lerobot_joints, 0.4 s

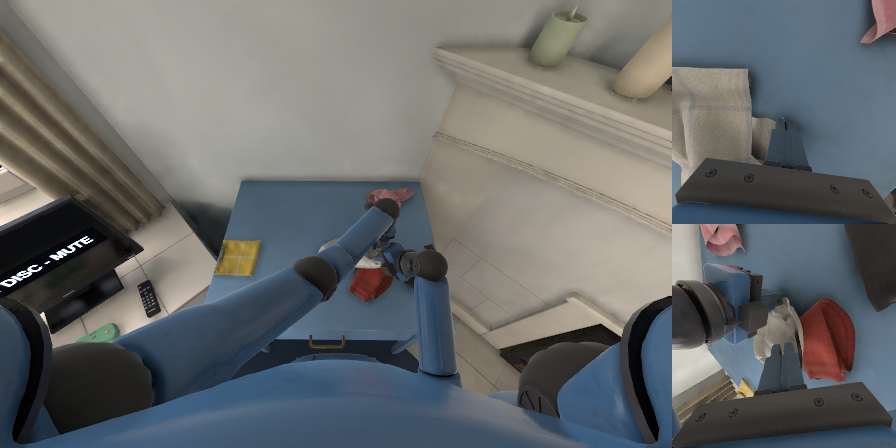R joints -1 -14 127 19 -83 -126, 440 -139 285, 48 33 -82, -62 -54 -58, 5. L joints -39 42 39 -2 -80 -129, 544 -146 189, 5 1 -100, 21 -98 0, 2. Torso joints 679. Base. Head 0 56. Camera 101 0 987, 56 0 -83, 0 -100 0
{"right_j1.pos": -0.7, "right_j2.pos": -14.2, "right_j3.pos": 127.3, "right_j4.pos": 19.1, "right_j5.pos": -83.0, "right_j6.pos": -126.3, "right_grip.pos": 5, "left_j1.pos": -38.7, "left_j2.pos": 42.3, "left_j3.pos": 39.4, "left_j4.pos": -2.1, "left_j5.pos": -79.7, "left_j6.pos": -128.9, "left_grip.pos": 2, "t1.pos": 678.8, "forward.pos": 0.0, "left.pos": 0.0, "turn_left.pos": 0.0, "pan.pos": 0.0, "tilt.pos": 56.2}

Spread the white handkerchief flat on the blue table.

{"right_j1.pos": -0.9, "right_j2.pos": -14.2, "right_j3.pos": 129.2, "right_j4.pos": 17.8, "right_j5.pos": -83.2, "right_j6.pos": -123.4, "right_grip.pos": 0, "left_j1.pos": -37.6, "left_j2.pos": 38.1, "left_j3.pos": 51.1, "left_j4.pos": -2.1, "left_j5.pos": -85.3, "left_j6.pos": -124.3, "left_grip.pos": 0, "t1.pos": 678.7, "forward.pos": -0.1, "left.pos": 0.1, "turn_left.pos": 0.0, "pan.pos": 0.0, "tilt.pos": 56.3}
